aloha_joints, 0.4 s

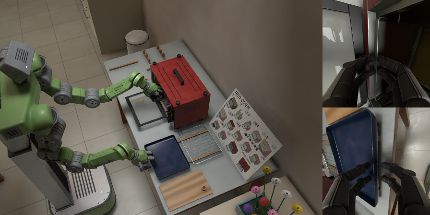R joints 26 -22 46 100 155 115 -60, 497 -338 20, 53 0 -85, -85 0 -53, 24, tips 19 -20 147, 18 20 146, -18 20 147, -18 -20 147. L joints -14 27 25 65 142 103 -20, 721 60 65, 54 -4 -84, 84 0 54, 0, tips 18 5 146, 18 -8 144, -18 -7 145, -18 6 146. Torso joints 571. Base. Camera 317 -1106 1442, 21 60 -77, 92 -38 -5
[-0.246, 0.476, 0.443, 1.143, 2.484, 1.804, -0.354, 0.00, 0.018, 0.005, 0.146, 0.018, -0.008, 0.144, -0.018, -0.007, 0.145, -0.018, 0.006, 0.146, 0.460, -0.381, 0.801, 1.741, 2.712, 2.010, -1.042, 0.19, 0.019, -0.020, 0.147, 0.018, 0.020, 0.146, -0.018, 0.020, 0.147, -0.018, -0.020, 0.147, 0.571, 0.000, 0.000, 0.000]

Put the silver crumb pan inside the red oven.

[-0.246, 0.478, 0.442, 1.142, 2.488, 1.798, -0.352, 0.00, 0.018, -0.013, 0.134, 0.018, 0.016, 0.131, -0.018, 0.017, 0.130, -0.018, -0.020, 0.128, 0.457, -0.379, 0.803, 1.738, 2.706, 2.015, -1.036, 0.15, 0.019, -0.016, 0.147, 0.018, 0.016, 0.146, -0.018, 0.016, 0.147, -0.018, -0.016, 0.147, 0.571, 0.000, 0.000, 0.000]
